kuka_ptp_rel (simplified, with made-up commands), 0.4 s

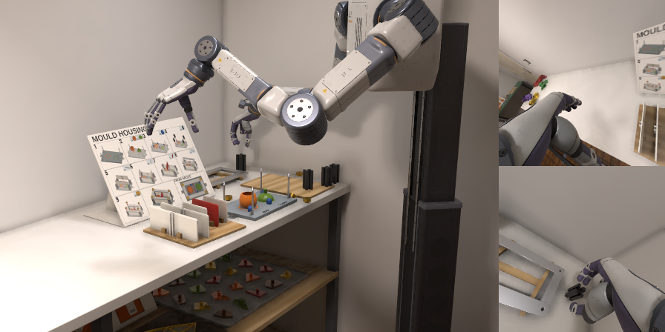R joints -8 37 41 68 29 -51 8, 340 -747 129, 0 0 -100, 62 -78 0, 42, tips 15 18 124, 24 75 125, 6 75 125, -10 40 66, -21 39 60. L joints 48 11 -45 92 15 -92 45, 623 37 341, 0 0 -100, -100 0 0, 96, tips 15 12 123, 21 -106 124, 4 -106 125, -13 -107 122, -28 -104 102. Torso joints 916. Base. Camera 662 1712 666, -14 -96 -25, -99 14 0

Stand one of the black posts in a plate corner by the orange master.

R: PTP_REL {A1 6.62, A2 3.08, A3 -1.57, A4 -14.22, A5 -0.05, A6 5.98, A7 -1.45}
R: GRIP(42.0)
L: PTP_REL {A1 -0.07, A2 0.10, A3 0.03, A4 0.23, A5 0.01, A6 -0.08, A7 0.03}
